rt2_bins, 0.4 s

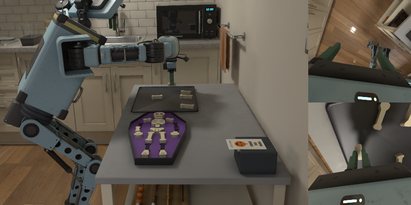R 586 -69 52, 1 -1 -100, -31 -95 0, 13. L 377 441 321, 0 0 -100, 0 -100 0, 110. Base. Camera -89 -1840 555, 29 91 -31, 95 -31 -3

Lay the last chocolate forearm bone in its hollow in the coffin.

0 106 64 138 128 128 169 233 128 128 128 128 128 128 0 128 128 128
